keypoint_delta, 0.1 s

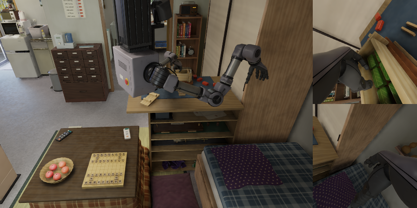R 594 523 1129, 0 100 0, 85 0 52, 96, tips 15 -12 123, 26 105 124, 5 106 125, -16 106 122, -40 102 103. L 211 789 1935, -4 94 34, -98 2 -18, 17, tips 15 -23 125, 22 -67 126, 5 -43 74, -11 -40 66, -27 -38 59. Base. Camera 914, 0 52 85, 100 1 0

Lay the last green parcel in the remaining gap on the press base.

Rt500500500 L504512494501491525492490524t500498499i500501500m500500501r500501500l500500501 B500500500
